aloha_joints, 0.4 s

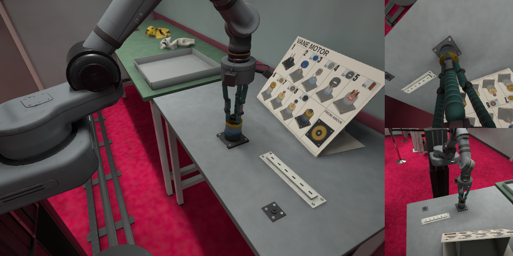R joints -20 21 39 100 -13 47 160, 594 43 102, 0 0 -100, -11 99 0, 26. Torso joints 832. Base. Camera 209 -477 535, 32 73 -60, 90 -43 -5
[-0.347, 0.372, 0.680, 1.750, -0.220, 0.828, 2.788, 0.20, 0.832, 0.000, 0.000, 0.000]

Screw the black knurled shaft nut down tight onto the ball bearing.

[-0.347, 0.372, 0.680, 1.750, -0.219, 0.828, 2.788, 0.32, 0.832, 0.000, 0.000, 0.000]
